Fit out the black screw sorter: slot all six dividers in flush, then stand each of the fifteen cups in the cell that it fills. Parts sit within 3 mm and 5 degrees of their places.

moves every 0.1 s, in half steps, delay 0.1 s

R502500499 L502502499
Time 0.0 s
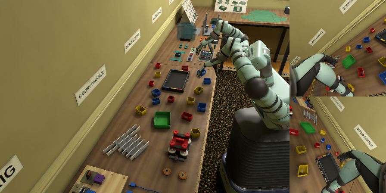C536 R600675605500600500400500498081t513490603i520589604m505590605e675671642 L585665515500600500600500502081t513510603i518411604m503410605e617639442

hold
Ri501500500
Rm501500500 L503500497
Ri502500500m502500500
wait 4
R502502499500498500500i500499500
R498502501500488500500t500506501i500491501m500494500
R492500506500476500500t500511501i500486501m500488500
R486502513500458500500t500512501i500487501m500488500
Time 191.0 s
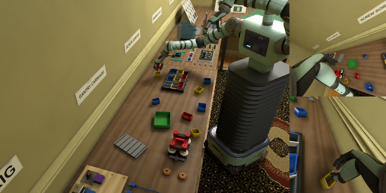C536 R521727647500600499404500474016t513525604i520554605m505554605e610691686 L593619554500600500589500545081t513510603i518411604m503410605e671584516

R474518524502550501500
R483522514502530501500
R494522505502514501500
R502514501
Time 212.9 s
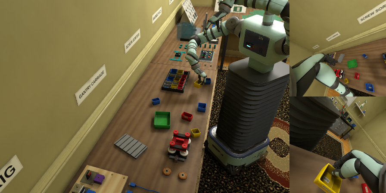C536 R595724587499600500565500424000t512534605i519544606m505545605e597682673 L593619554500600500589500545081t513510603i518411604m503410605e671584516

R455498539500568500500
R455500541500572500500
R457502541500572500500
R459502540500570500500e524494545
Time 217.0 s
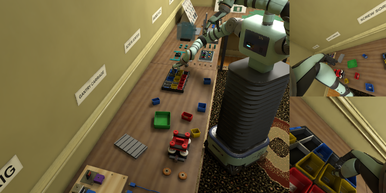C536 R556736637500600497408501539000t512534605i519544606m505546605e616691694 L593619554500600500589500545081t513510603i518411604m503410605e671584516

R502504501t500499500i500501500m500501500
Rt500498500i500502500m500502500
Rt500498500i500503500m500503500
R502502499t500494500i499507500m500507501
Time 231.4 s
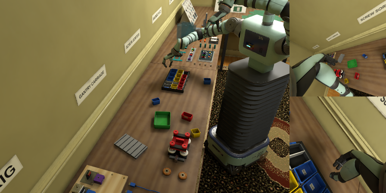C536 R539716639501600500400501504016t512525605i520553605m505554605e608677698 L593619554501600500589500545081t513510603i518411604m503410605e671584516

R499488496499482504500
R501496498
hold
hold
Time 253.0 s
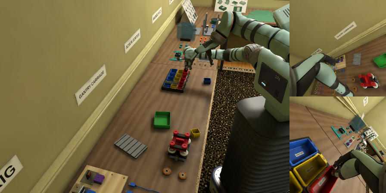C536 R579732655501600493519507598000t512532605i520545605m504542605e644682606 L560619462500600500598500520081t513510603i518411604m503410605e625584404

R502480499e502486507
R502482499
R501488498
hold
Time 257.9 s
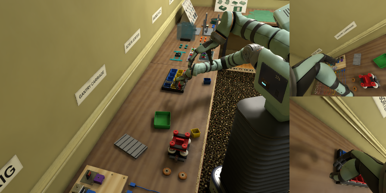C536 R554727571501600496428504569017t512525605i520554605m505554605e636693597 L560619462500600500598500520081t513510603i518411604m503410605e625584404

R464502381501466502500
R469500378501466502500e437516452
R475500378499466502500e441512451
R491502381499466502500e454514451
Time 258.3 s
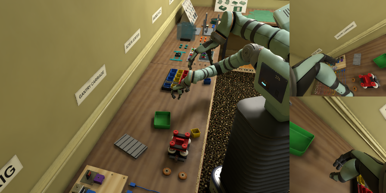C536 R547727545501600498413502549017t512525605i520554605m505554605e622698587 L560619462500600500598500520081t513510603i518411604m503410605e625584404

R511502386499464502500
R525500386499464502500
R536500384499462502500
R541502381500462500500e475512449
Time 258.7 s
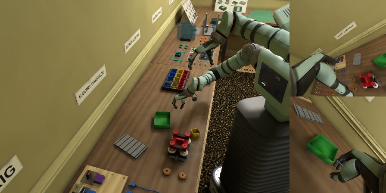C536 R549727520500600498403500524017t512525605i520554605m505554605e614701576 L560619462500600499598500520081t513510603i518411604m503410605e625584404

R541502381502462501500e470510445
R539502380502462501500e472508440
R539504382500462500500e472506438
R535508402500468500500
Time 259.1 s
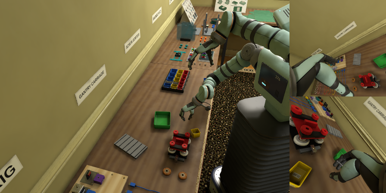C536 R558727493500600500400500495017t512525605i520554605m505554605e609704563 L560619462500600500598500520081t513510603i518411604m503410605e625584404

R528516425500474500500
R518522453498484499500
R508522479498494499500
R504514495
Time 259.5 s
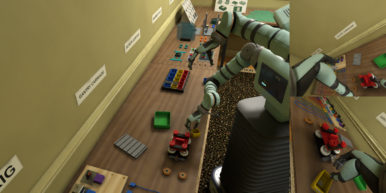C536 R563731479500600500402500479017t512525605i520554605m505554605e606705554 L560619462500600500598500520081t513510603i518411604m503410605e625584404

R502506501
hold
R502502501
hold
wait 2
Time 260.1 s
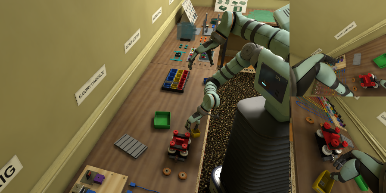C536 R563732479500600500402500479017t512525605i520554605m505554605e606705554 L560619462500600500598500520081t513510603i518411604m503410605e625584404

R502502501
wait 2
R502508501500498500500
R501514502
R503524505
R505530506500498500500t500505499i500497500m500498500
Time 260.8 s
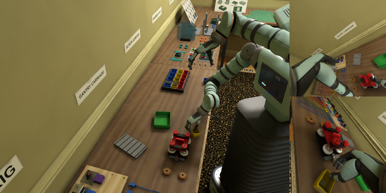C536 R563733479500600500402500478017t512525605i520554605m505554605e607705555 L560619462500600500598500520081t513510603i518411604m503410605e625584404

R503524503t500507499i500495500m500496500
R503516503i500495500m500495500
R503510503t500504500i500494500m500495500
Rt500503500i500494500m500495500
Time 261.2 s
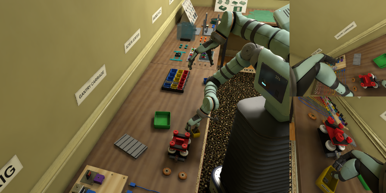C536 R563738480500600500403500477007t512530604i520550606m505550605e608706556 L560619462500600500598500520081t513510603i518411604m503410605e625584404

Rt500503500i500494500m500495500
Rt500504500i500495499m500495500
Rt500501500i500498499m500499500
Rt501505498i499497499m500499499
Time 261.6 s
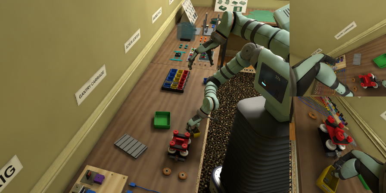C536 R563739480500600500403500477000t512532605i520545606m505545606e608706557 L560619462500600500598500520081t513510603i518411604m503410605e625584404

R501498498t501510496i498496498m500497498
R501488498t502511496i498494498m499496498e490494499
R502474501m499496497
R502450501i499494498m499495497
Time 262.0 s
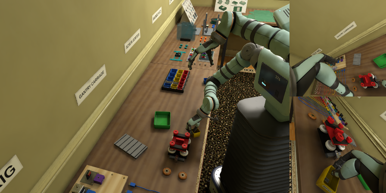C536 R563738480500600500403500477000t512533604i520544606m505545605e607705557 L560619462500600500598500520081t513510603i518411604m503410605e625584404

R502430499
R502420499t501510496e481490480
R502420501e477488479
R494430515500502500500
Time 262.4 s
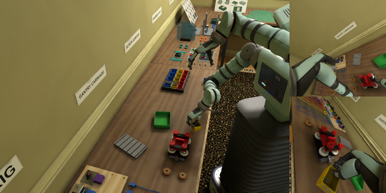C536 R563723480500600500403500477000t512533604i520544606m505545605e605704554 L560619462500600500598500520081t513510603i518411604m503410605e625584404

R485446535500504500500
R473468565502508501500
R463490591502512501500
R456504606500514500500
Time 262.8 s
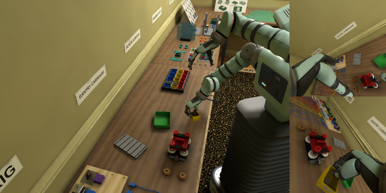C536 R559711488500600500402500480000t512533604i520544606m505545605e602702557 L560619462500600500598500520081t513510603i518411604m503410605e625584404

R455510612500516500500
R457512612502516501500
R461512611502516501500
R475512614500514500500
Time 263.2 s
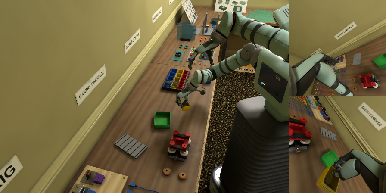C536 R549712513501600500400501491000t512533604i520544606m505545605e608698574 L560619462500600500598500520081t513510603i518411604m503410605e625584404

R490514618502514501500
R502512620501516502500
R506510621501516502500
R509512619502514501500
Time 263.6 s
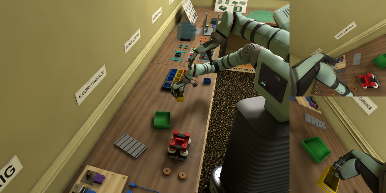C536 R546715539500600500400500503000t512533604i520544606m505545605e620692590 L560619462500600500598500520081t513510603i518411604m503410605e625584404

R509512619500514500500
R508512621500514500500
R506512621502516501500
R504514620502516501500
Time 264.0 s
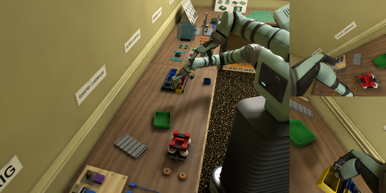C536 R547717566500600499401500513000t512533604i520544606m505545605e634686602 L560619462500600500598500520081t513510603i518411604m503410605e625584404

R502514620502516501500e535486515
R502512620502516501500e526490510
R503514618502516499500
R504522601502514499500
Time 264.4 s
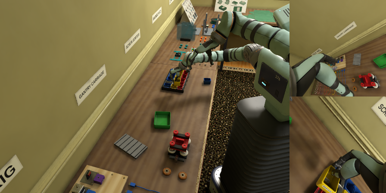C536 R548720594500600499403500525000t512533604i520544606m505545605e643682606 L560619462500600500598500520081t513510603i518411604m503410605e625584404

R502526578502512501500
R503526545
R503522518
R501514502500502500500
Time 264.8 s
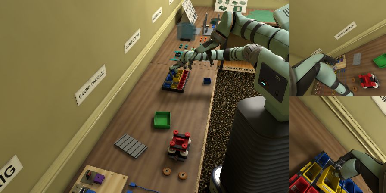C536 R548725612500600500406500533000t512533604i520544606m505545605e644682606 L560619462500600500598500520081t513510603i518411604m503410605e625584404

hold
R503500497502500501500
hold
hold
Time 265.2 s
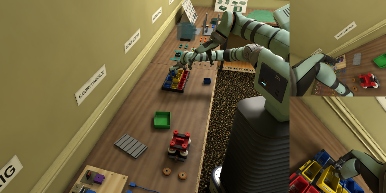C536 R548727612500600500406500534000t512533604i520544606m505545605e644682606 L560619462500600500598500520081t513510603i518411604m503410605e625584404

hold
hold
R501500498
R501498498i498493498m500496499
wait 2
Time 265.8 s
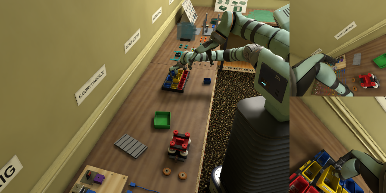C536 R548726612500600500406500534000t512533604i520544606m505545605e644682606 L560619462500600500598500520081t513510603i518411604m503410605e625584404

hold
R502504499498510506500
R501508498499520512500
R501516498499514510500
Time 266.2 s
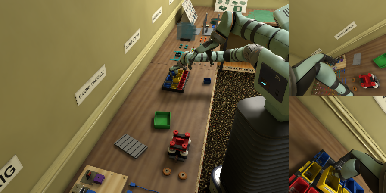C536 R548727612497600500408497539000t512533604i520543606m505545605e645683605 L560619462500600500598500520081t513510603i518411604m503410605e625584404

R501522496
R503520497
R502514499
R502512499
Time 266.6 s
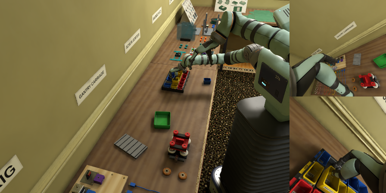C536 R547731612494600500409495542000t512533604i520543606m505545605e646687603 L560619462500600500598500520081t513510603i518411604m503410605e625584404

R502512499
hold
hold
hold
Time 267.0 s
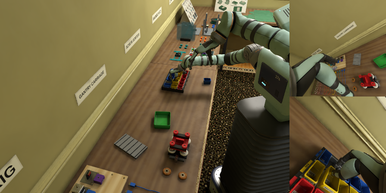C536 R547733612494600500409495542000t512533604i520543606m505545605e646688603 L560619462500600500598500520081t513510603i518411604m503410605e625584404

R502506499
R502510499
R501514498
R500518500t501508498i499496499m500496498
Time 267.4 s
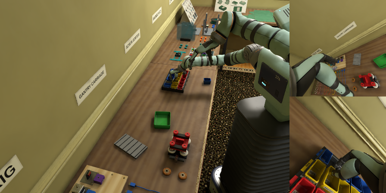C536 R547734612494600499409495542000t512533604i520543606m505545605e646689602 L560619462500600500598500520081t513510603i518411604m503410605e625584404

R502516501t500503499i500498499m500499499
R502510499t500499500i500501500m500501500
Rm500502500
R502502499t500499500i500503501m500503501
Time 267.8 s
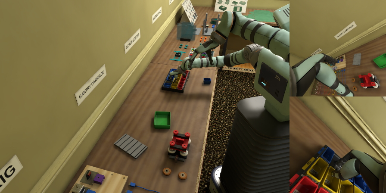C536 R547737612494600500409495542001t511531605i520542606m505545605e645690601 L560619462500600500598500520081t513510603i518411604m503410605e625584404

Rt500499499i501506501m500503500
Rt501495500i500509500m500507501
Rt501493500i500512500m500509500
Rt501496500i500506498m500505500
